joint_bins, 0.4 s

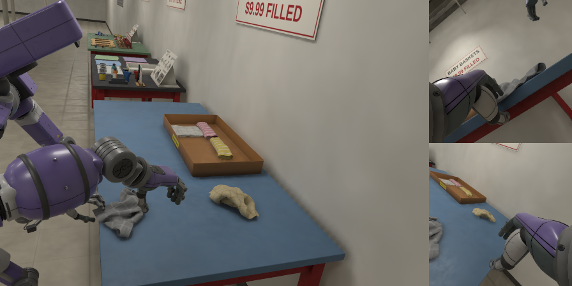R joints 86 90 -50 115 101 -48 3, 482 -312 242, 12 24 -96, 91 36 21, 57, tips 15 11 124, 21 83 125, 4 83 125, -12 84 122. L joints 62 26 -118 113 -69 -111 104, 345 28 -8, 83 -2 -56, -56 1 -83, 42, tips 15 -19 124, 21 -75 125, 4 -77 125, -12 -76 121. Torso joints 402. Base. Camera 328 -1007 694, 34 86 -37, 94 -32 12

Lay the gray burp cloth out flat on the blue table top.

128 128 128 128 128 128 128 153 128 128 128 128 128 128 128 128 128 128 128 128 123 134 139 131 120 142 124 92 128 126 128 128 131 128 128 130 128 128 132 128 128 128 128 128
